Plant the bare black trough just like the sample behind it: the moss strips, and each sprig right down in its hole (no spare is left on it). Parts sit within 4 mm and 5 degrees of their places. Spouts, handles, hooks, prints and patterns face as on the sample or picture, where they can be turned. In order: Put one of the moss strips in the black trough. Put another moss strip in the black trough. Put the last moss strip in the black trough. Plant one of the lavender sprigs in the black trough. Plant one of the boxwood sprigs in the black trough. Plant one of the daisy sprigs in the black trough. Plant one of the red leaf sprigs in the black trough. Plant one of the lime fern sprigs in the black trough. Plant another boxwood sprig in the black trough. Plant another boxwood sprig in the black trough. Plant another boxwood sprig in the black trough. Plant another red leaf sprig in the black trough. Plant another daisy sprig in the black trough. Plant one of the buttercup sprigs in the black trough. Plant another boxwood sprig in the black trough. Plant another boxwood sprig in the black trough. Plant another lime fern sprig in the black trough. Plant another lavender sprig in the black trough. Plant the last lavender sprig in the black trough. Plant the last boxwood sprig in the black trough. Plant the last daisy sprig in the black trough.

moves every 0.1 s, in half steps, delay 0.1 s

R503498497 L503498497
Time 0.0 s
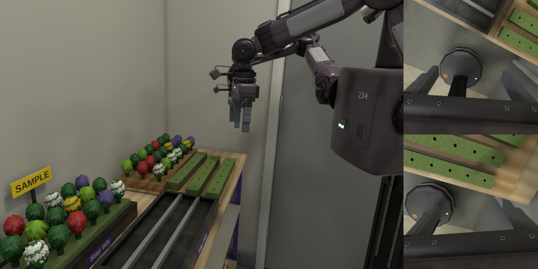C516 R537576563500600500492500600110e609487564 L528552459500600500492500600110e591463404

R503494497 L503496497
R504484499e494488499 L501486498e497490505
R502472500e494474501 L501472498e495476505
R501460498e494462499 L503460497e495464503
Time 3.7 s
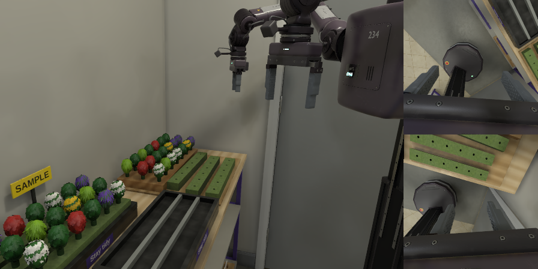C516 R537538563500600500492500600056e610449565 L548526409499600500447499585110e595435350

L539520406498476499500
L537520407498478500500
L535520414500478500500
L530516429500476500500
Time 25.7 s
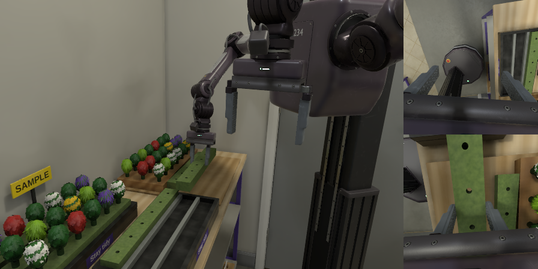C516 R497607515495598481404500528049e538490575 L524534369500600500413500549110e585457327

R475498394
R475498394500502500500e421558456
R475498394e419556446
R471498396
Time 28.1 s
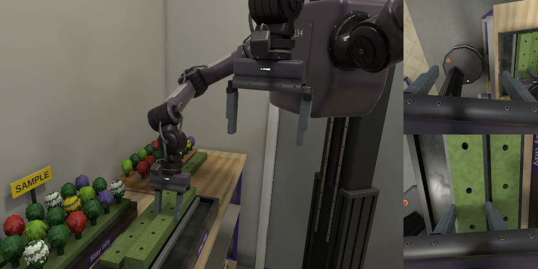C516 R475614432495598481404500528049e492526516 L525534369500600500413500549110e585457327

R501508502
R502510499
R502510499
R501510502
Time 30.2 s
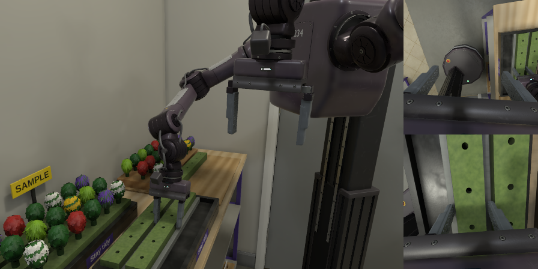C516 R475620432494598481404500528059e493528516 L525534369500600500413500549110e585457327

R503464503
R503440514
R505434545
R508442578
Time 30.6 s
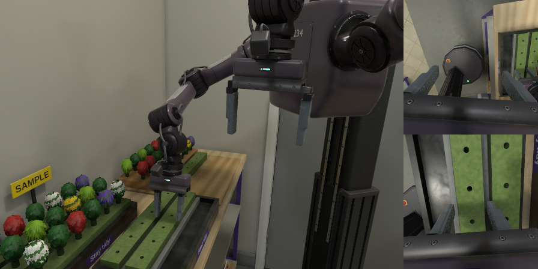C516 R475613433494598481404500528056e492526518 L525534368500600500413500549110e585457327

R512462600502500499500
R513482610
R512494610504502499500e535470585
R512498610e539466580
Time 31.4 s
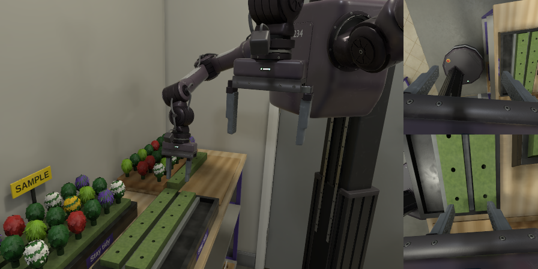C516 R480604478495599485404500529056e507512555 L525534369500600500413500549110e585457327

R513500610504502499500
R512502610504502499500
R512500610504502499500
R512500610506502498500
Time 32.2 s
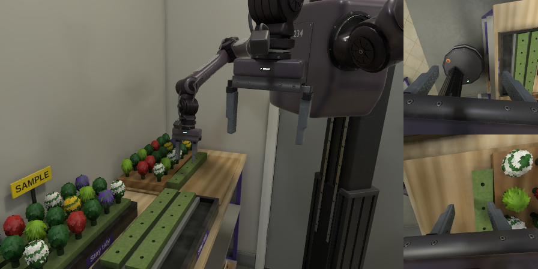C516 R484605527497599490405500531056e533494574 L525534369500600500413500549110e585457327

R513500608
R512500600502500499500
R510500581
R507498557
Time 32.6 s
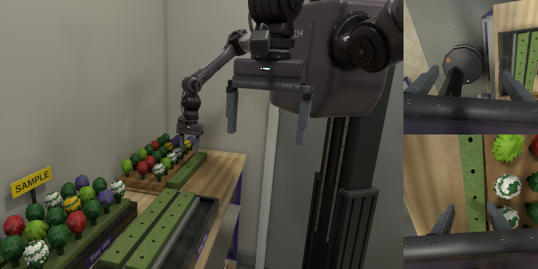C516 R487605550497600492405500532056e541487576 L525534369500600500413500549110e585457327

R505498526
R502498506
hold
hold
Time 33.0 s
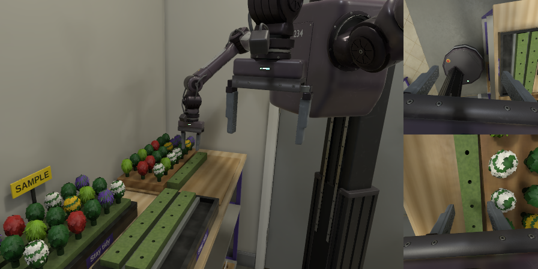C516 R487605558497600492405500532056e543485576 L525534369500600500413500549110e585457327

hold
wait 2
R503498497
hold
hold
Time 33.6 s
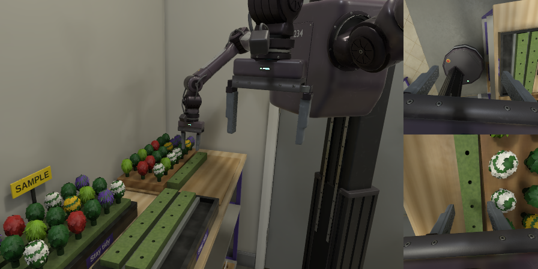C516 R488605558497600493405500532056e543485576 L525534369500600500413500549110e585457327

R513518495
R525540491
R526552491
R521554493
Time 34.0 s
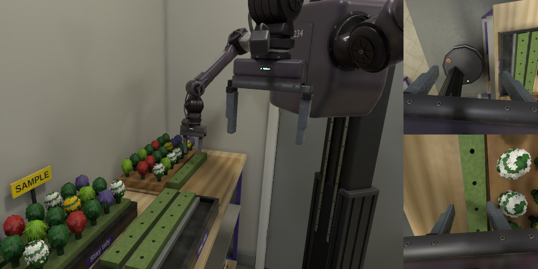C516 R491611557497600493405500532056e542486576 L525534369500600500413500549110e585457327

R514552493
R509546495
R506534498
R504522501
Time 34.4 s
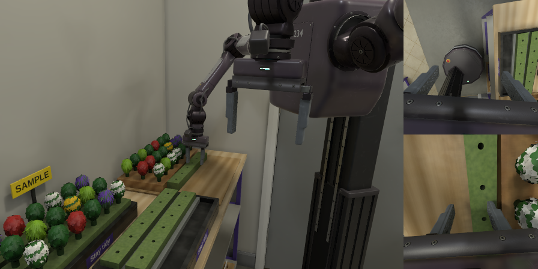C516 R493622556497600493405500532056e537491575 L525534369500600500413500549110e585457327

R506510498
R509502497
R513504495
R515502495
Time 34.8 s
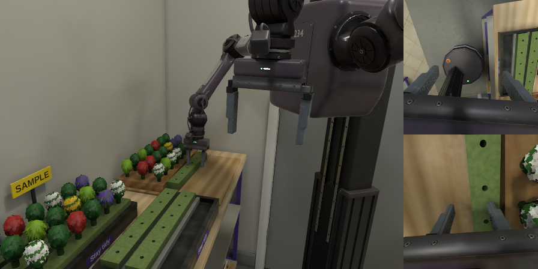C516 R494624555496600493405499532056e536493575 L525534369500600500413500549110e585457327

R515502495
R515500495
R511490496
R504478501
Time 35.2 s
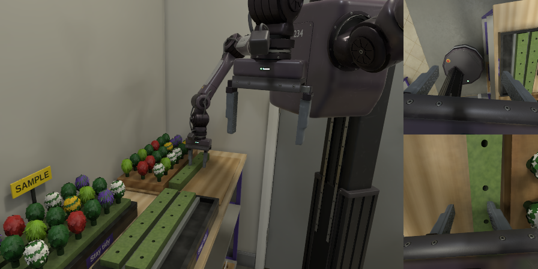C516 R496624554497600493405499532056e537492575 L525534369500600500413500549110e585457327

R489472504
R475474507
R473486507
R480498505
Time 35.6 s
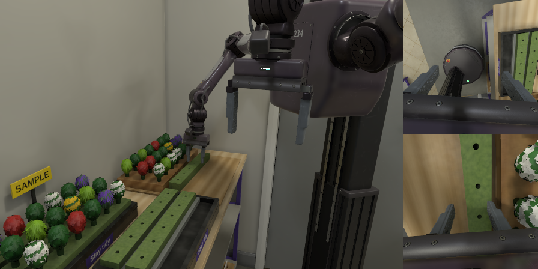C516 R493619556497600493405499532056e538490575 L525534369500600500413500549110e585457327

R491500503
R498498501
hold
hold
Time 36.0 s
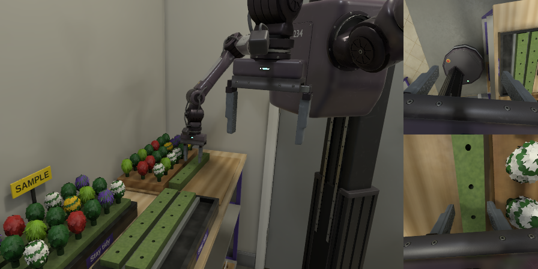C516 R490619556497600493405500532056e537491575 L525534369500600500413500549110e585457327

R502512499500502500500
R499522498
R499516498500502500500
hold
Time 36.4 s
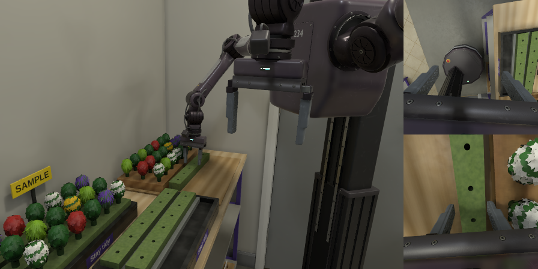C516 R490622556497600493406500533056e536493575 L525534369500600500413500549110e585457327

hold
hold
R502500499
R503504501
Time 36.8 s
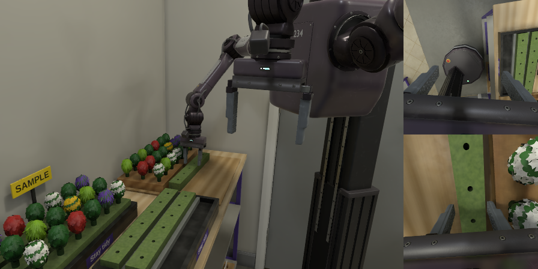C516 R490622556497600493406500533056e536493575 L525534369500600500413500549110e585457327

R502508499
R502508499
R502508499
R502508499
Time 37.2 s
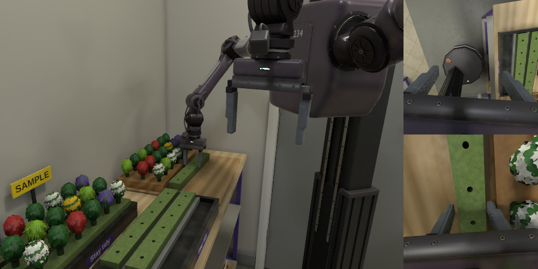C516 R490624557497600493406500533056e535494574 L525534369500600500413500549110e585457327

R502508499
R502508499
hold
hold
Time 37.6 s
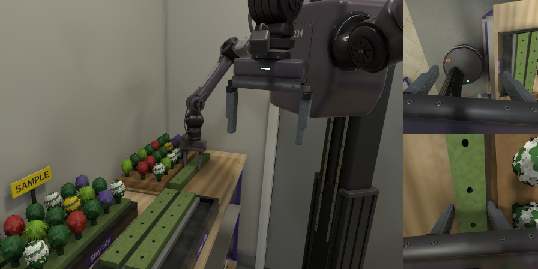C516 R490627557497600493406500533056e534496574 L525534369500600500413500549110e585457327

R502500499
hold
hold
R502498499500500500488
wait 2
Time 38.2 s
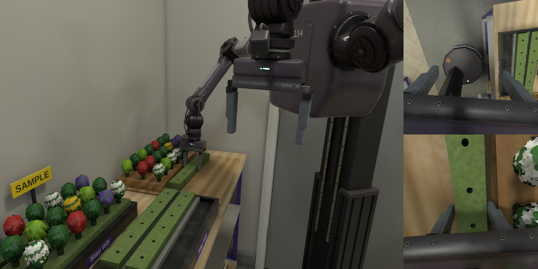C516 R490627557497600493406500533056e534496574 L525534369500600500413500549110e585457327

hold
hold
R504498499500500500491
R504480499
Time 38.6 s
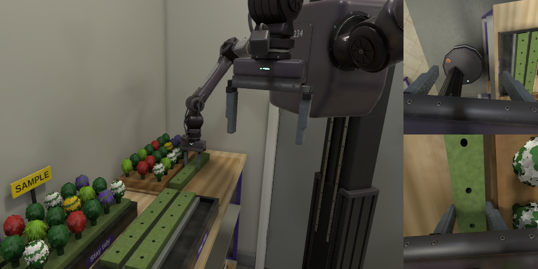C516 R490627557497600493406500533049e534496574 L525534369500600500413500549110e585457327

R502452499
R500426489
R503410471e538462510
R502422446e528478507
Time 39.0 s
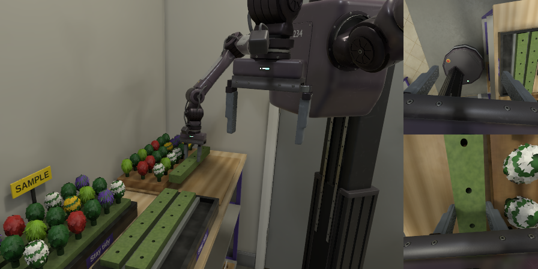C516 R490615555497600493406500533049e538490575 L525534369500600500413500549110e585457327

R502454416
R503482395500498500500
R503496389
R501498389500498500500
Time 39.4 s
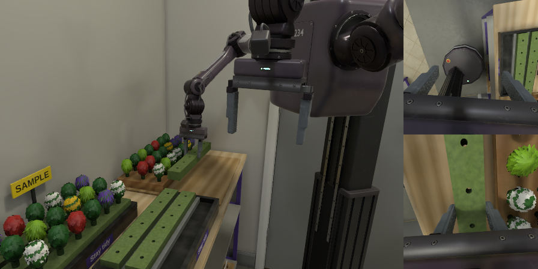C516 R490607536497600493406500533049e540489576 L525534369500600500413500549110e585457327

R503498389
R505498388498498501500
R505498390
R504498390500498500500
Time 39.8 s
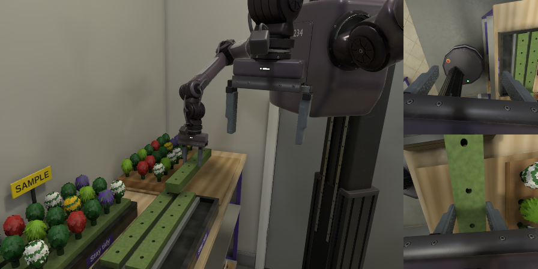C516 R491607512497600493405500532049e529498572 L525534369500600500413500549110e585457327

R503498389500496500500
R501498389e425548439
R502498391
R502496391500498500500
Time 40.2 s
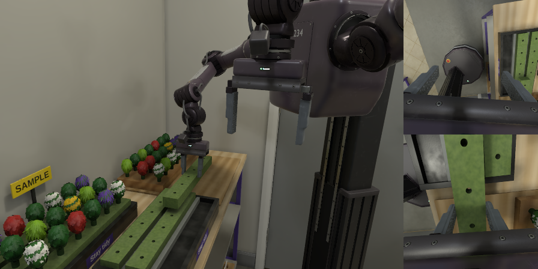C516 R491607490497600493405500530049e513509561 L525534369500600500413500549110e585457327

R505498390
R505498390500498500500
R504498390e442522397
R504498390498498501500e443502393
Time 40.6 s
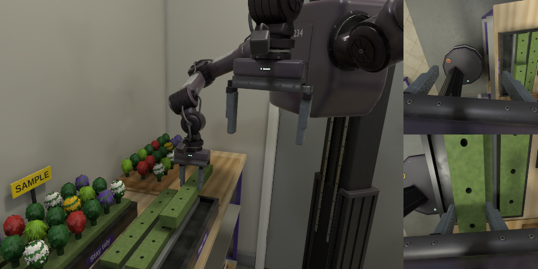C516 R491607463498600493404500529049e500520542 L525534369500600500413500549110e585457327

R504496390498496501500e450490388
R504498392e462492386
R502502393e472488385
R503514414e486496401
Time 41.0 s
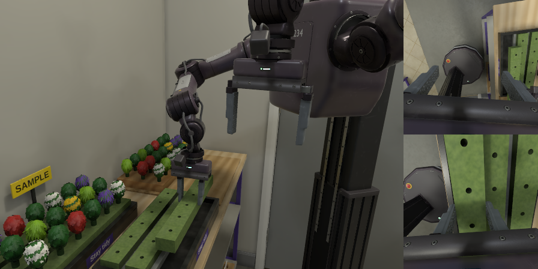C516 R491607442498600493404500527049e489519518 L525534369500600500413500549110e585457327

R502530446e499510439
R503530478
R501514496
hold
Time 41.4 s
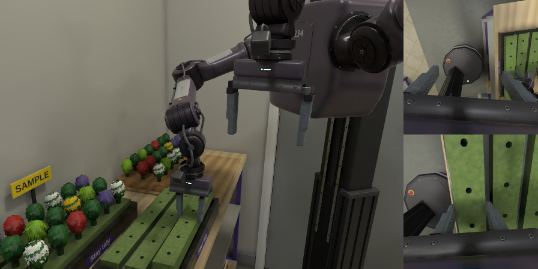C516 R491612428498600492404500527049e487520503 L525534368500600500413500549110e585457327

hold
hold
hold
hold
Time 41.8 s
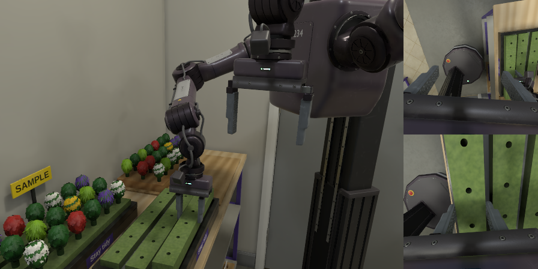C516 R491613428498600492404500527049e487520503 L525534369500600500413500549110e585457327

R502498506
hold
hold
hold
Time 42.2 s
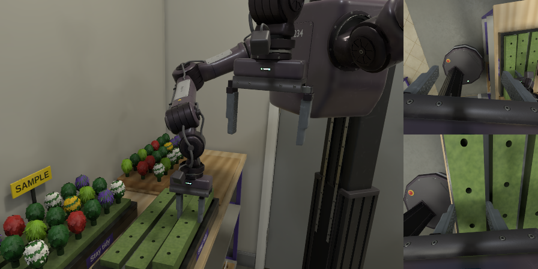C516 R491613428498600492404500527049e487520503 L525534369500600500413500549110e585457327

hold
R501500502500502500500
R501506504
R501510504500502500500
R501510502
R501508502
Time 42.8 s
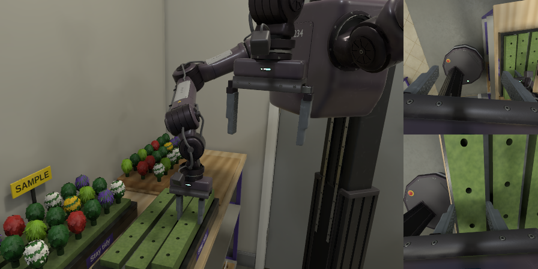C516 R491614428498600493404500529049e488521503 L525534368500600500413500549110e585457327

R501508502
R501508502
R501510504
R501510504
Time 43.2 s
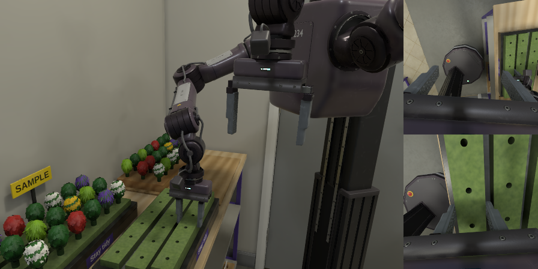C516 R491617428498600493404500529049e488522503 L525534368500600500413500549110e585457327

R503508503
R503508501
R501510502
R501508502
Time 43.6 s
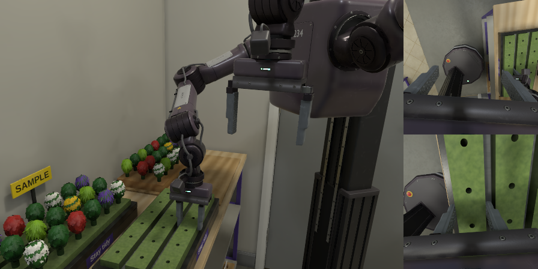C516 R491619428498600493404500529049e489523502 L525534369500600500413500549110e585457327

hold
hold
R501498502
hold
hold
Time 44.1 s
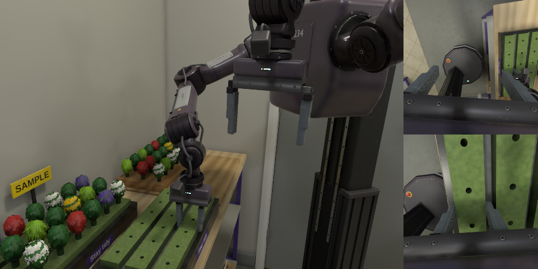C516 R491620428498600493404500529049e489523502 L525534369500600500413500549110e585457327

hold
R501500502500500500510
R501500502500500500507
hold
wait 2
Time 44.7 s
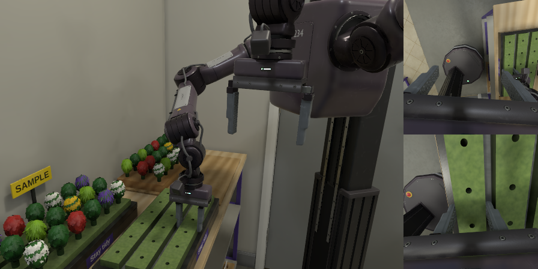C516 R491620428498600493404500529050e489523502 L525534369500600500413500549110e585457327

hold
R503496503
R503474503
R501448504
R502424512
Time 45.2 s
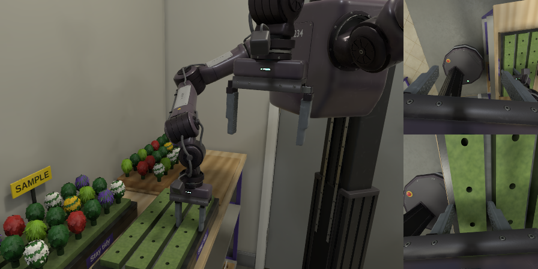C516 R491619428498600493404500529056e489523503 L525534368500600500413500549110e585457327

R502412523e482452521
R500430553e485450548
R499460587
R498482607500502500500
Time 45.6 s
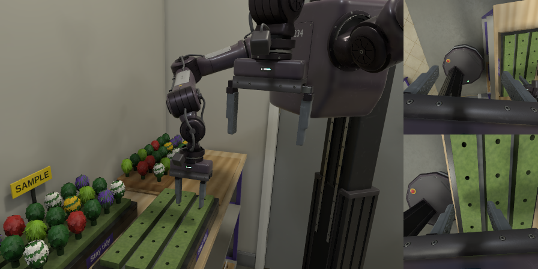C516 R491601434497600492404500529056e485514510 L525534368500600500413500549110e585457327

R497494611499506503500
R499498611497510503500
R498498609495514504500
R498498607495516504500e561472612
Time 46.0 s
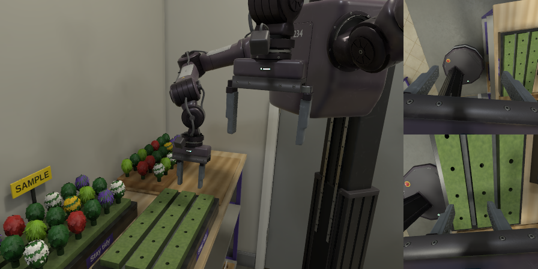C516 R490599457496600491406499533056e491510534 L525534369500600500413500549110e585457327

R498500607495518504500
R496500608495518504500
R496498608495516504500
R496496608495516504500
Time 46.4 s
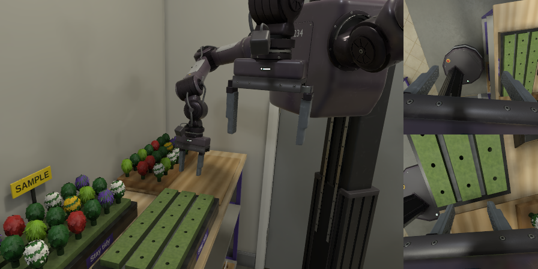C516 R489599481491599488411498545056e508504558 L525534369500600500413500549110e585457327

R498498607495518504500
R497498605494518506500
R498498607494516506500
R496498610495516504500
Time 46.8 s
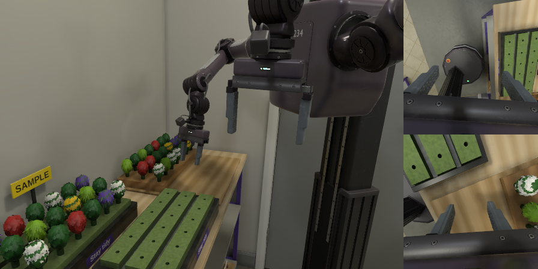C516 R488599504486598485417497556056e530495573 L525534369500600500413500549110e585457327

R496498608495518504500
R497498605494518506500e572470511
R498498607496516506500e566476506
R498496607495516504500e554478502
